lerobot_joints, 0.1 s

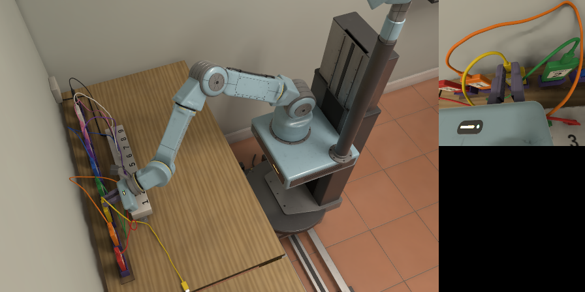R joints 5 53 30 88 44 -46 147, 808 136 139, 95 0 -31, 0 -100 -1, 11. Torso joints 457. Base. Camera 727 872 1303, -23 -55 -80, -93 38 0
{"j1.pos": 4.6, "j2.pos": 52.7, "j3.pos": 29.9, "j4.pos": 87.6, "j5.pos": 44.5, "j6.pos": -45.7, "j7.pos": 147.4, "grip.pos": 15, "t1.pos": 456.7, "forward.pos": 0.0, "left.pos": 0.0, "turn_left.pos": 0.0}

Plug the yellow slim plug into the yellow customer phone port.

{"j1.pos": 4.3, "j2.pos": 53.9, "j3.pos": 29.5, "j4.pos": 87.3, "j5.pos": 44.8, "j6.pos": -45.1, "j7.pos": 146.8, "grip.pos": 0, "t1.pos": 455.9, "forward.pos": 0.0, "left.pos": 0.1, "turn_left.pos": 0.0}
